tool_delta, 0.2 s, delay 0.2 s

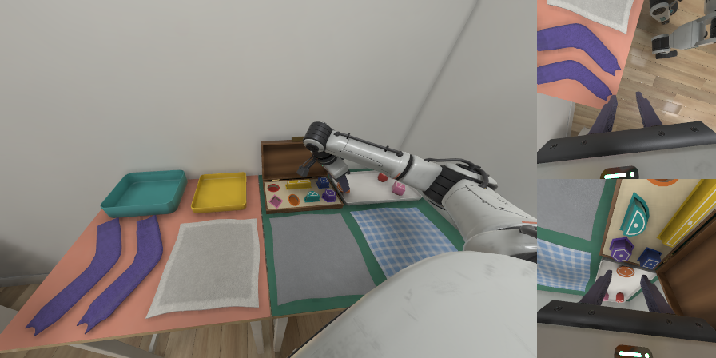R 257 421 498, 51 81 28, -36 -10 93, 67. L -427 338 44, 0 100 0, 52 0 -86, 44. Base. Head -31 39. Camera 1272, 0 64 77, 100 0 0

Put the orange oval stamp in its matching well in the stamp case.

R507498528500500500500 L500500500 B500500500
